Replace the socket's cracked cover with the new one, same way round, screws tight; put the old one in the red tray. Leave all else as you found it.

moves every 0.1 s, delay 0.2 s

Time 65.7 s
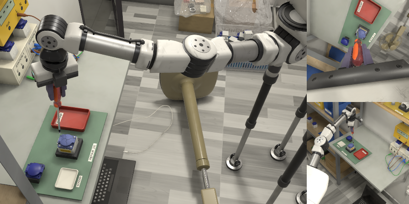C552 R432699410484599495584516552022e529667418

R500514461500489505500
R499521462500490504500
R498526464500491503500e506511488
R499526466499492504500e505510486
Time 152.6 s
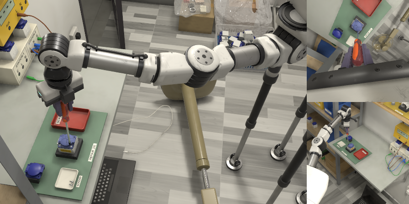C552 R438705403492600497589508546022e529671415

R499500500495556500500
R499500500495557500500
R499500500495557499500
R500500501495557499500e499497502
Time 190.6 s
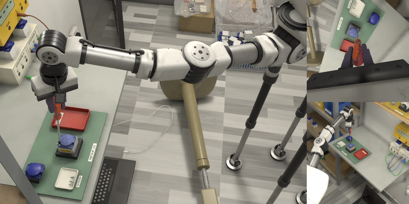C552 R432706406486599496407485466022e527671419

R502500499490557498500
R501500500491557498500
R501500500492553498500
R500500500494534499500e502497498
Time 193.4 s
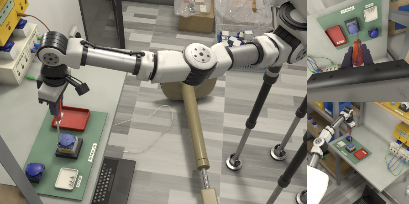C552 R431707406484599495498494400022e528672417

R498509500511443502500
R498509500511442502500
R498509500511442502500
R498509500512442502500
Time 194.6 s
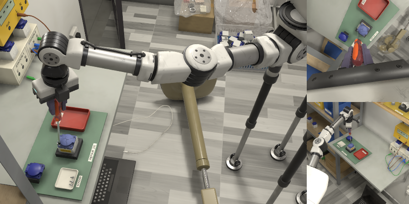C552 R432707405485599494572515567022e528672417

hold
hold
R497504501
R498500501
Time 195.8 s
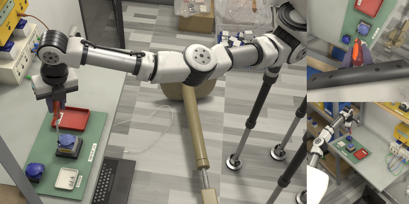C552 R431706406484599495592517535022e528672417

R500500500491556498500
R500501500491556498500
R499500501491557498500
R500500501491557498500
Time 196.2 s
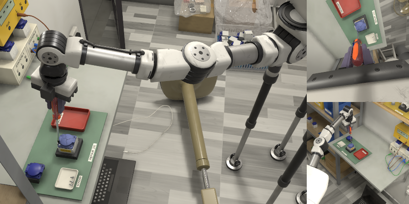C552 R431706406484599496589512456022e527671418

R500500502490556498500
R500500501491556498500e503498499
R500500501491556498500
R501499501491557499500
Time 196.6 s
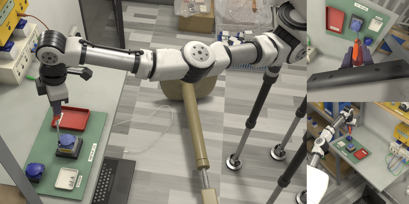C552 R431706406485599496530500405022e527671419

R501501501491557499500
R501500500491556498500e502498502
R501500500490556498500
R501499501490556498500
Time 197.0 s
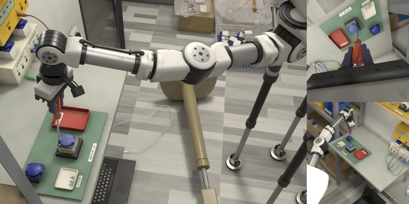C552 R431706406485599496443488418022e527671418

R501499500491556498500
R501500500491557498500
R501500500491557499500
R501500500491556499500e503498494
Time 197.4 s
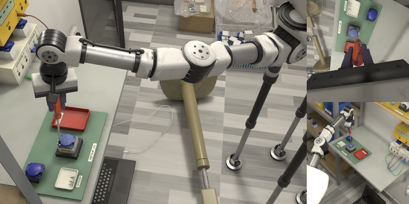C552 R432706406486599495402485486022e527671419

R501500499491556498500
R501499499491553498500
R500500500494534499500
R500500499498514500500
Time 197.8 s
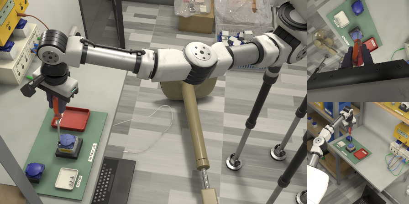C552 R432706406486599495421491561022e528670417

hold
R500500500500500500500
hold
R500501501
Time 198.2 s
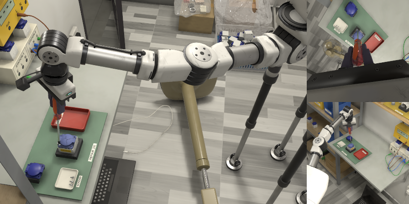C552 R432706406485599495429493571022e528671417

R500502501
R500504501
R500506500
R499508499
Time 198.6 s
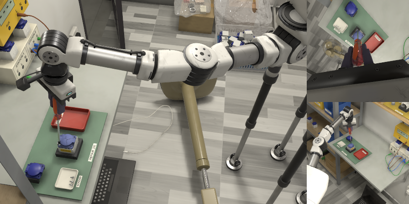C552 R432707406485599495429493570022e528671416

R498510499501497500500
R498510500504478500500
R498509500508457501500
R497509500510446501500e500502502
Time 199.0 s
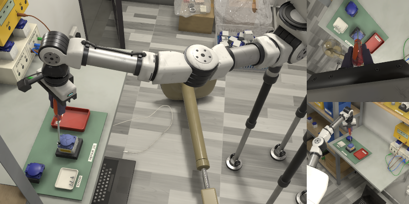C552 R432707406485599495426492567022e528672416

R497509500511443501500e499501503
R497509500510442501500e498502504
R497509500510442501500e499504503
R498509500511442501500e499504501
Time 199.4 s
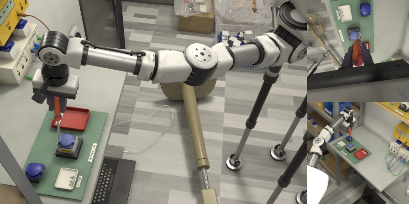C552 R432707406485599495401485499022e528671417

R498509500511442501500e500504501
R498509500511442501500e500504502
R498509500511442501500
R498509500511442501500
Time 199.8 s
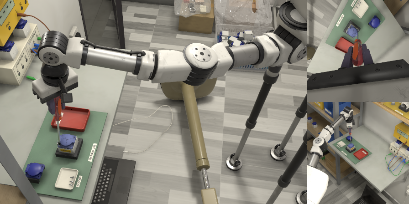C552 R431707406484599495434485426022e528671417

R498509500511443501500
R499509499512443502500
R499509499512442502500
R499509500512442502500e500503496
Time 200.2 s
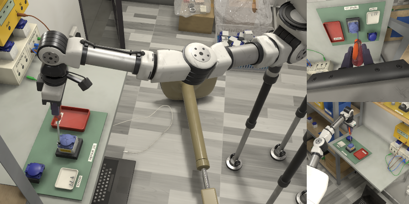C552 R431707406484599494518497402022e528672417

R498509501511442501500e501501500
R498509501511443502500e499503498
R498509500512443502500e500505498
R498509500512442502500e500505499
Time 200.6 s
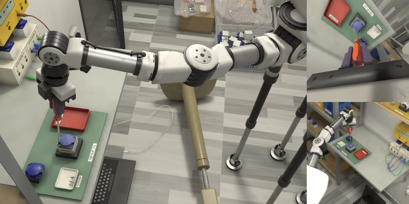C552 R432707406484599494583510445022e528672417

R498509501512442502500e501505498
R498509501511442502500e500505498
R497509501511443502500e501505499
R497509501512443503500e500505497
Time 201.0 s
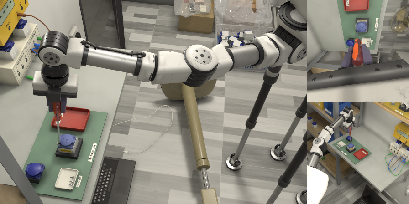C552 R432707406484599494598516513022e528672417

R497509501511446503500
R497509500508464502500
R496509500504485501500
hold
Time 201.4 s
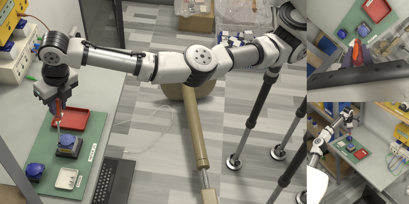C552 R432707406485599494561514578022e528673417

hold
R497505501
R498501501
R499498501
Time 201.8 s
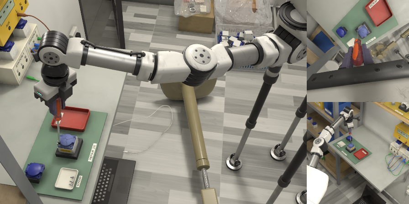C552 R432707406485599494556514581022e527673417

R499495501501503501500
R499495500498522500500
R499497500494543499500
R500499500491554499500
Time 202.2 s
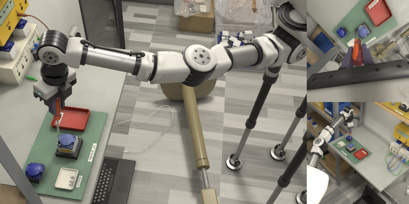C552 R432706406485599495560513579022e528672417

R500500500491556498500
R500500500491556498500e499496502
R499500501491556498500
R499500500491556498500
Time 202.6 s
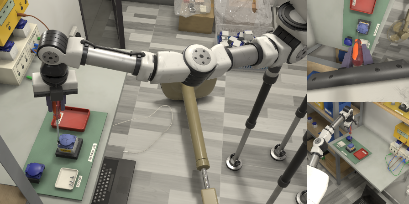C552 R431705406484599495598516515022e528672417

R499500500491556498500
R500500501491557498500
R500500502491557498500
R500500502491556498500e500497502
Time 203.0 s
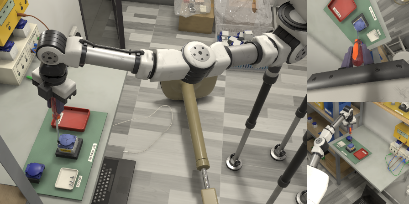C552 R431705406484599496579510439022e527671419

R501500502491556498500
R501500501491556498500
R501501501491557498500
R501501501491557498500
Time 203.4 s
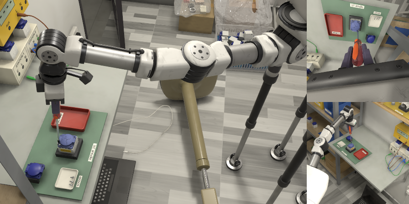C552 R431705406484599495510497401022e527671419

R501500501491556498500
R501500500491556498500e502497500
R501500500491556498500
R501500500491557498500
